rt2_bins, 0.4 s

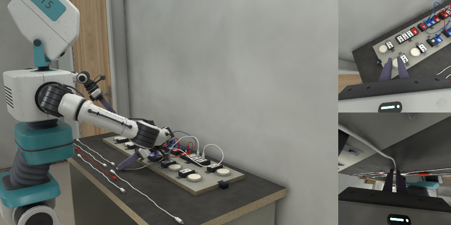R 345 -65 19, -59 57 -58, -70 -72 0, 11. L 501 338 179, 53 -23 -82, -40 -92 0, 19. Base. Camera -234 -1322 554, 55 81 -21, 82 -56 -3

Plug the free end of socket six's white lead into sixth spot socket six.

0 141 116 186 109 96 139 255 128 128 128 128 128 128 218 128 128 128
